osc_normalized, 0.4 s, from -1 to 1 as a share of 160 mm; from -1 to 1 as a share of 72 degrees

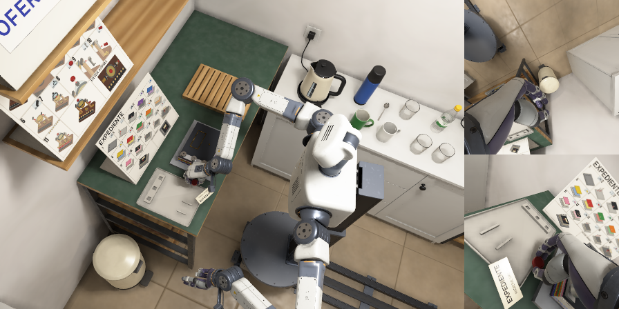R 528 -40 54, 1 0 -100, 100 -1 1, 22, tips 15 28 124, 24 65 125, 6 66 125, -10 41 57, -22 41 52. L 463 403 159, 95 -3 -31, 31 1 95, 10, tips 15 -34 124, 24 -59 125, 7 -60 125, -10 -40 66, -21 -39 59. Camera 398 645 1703, -1 -46 -89, -98 -17 10

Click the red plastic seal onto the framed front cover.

[-0.068, -0.463, 0.332, 0.003, 0.006, 0.084, 0.84, 0.000, 0.000, 0.000, 0.000, 0.000, 0.000, 0.000, 0.000, 0.000, 0.002, 0.011, -0.005, 0.000, 0.000, 0.000, 0.000, 0.000, 0.000, 0.000, 0.000, 0.000, 0.80, 0.000, 0.000, 0.000, 0.000, 0.000, 0.000, 0.000, 0.000, 0.000, 0.000, 0.000, 0.000, 0.000, 0.000, 0.000]
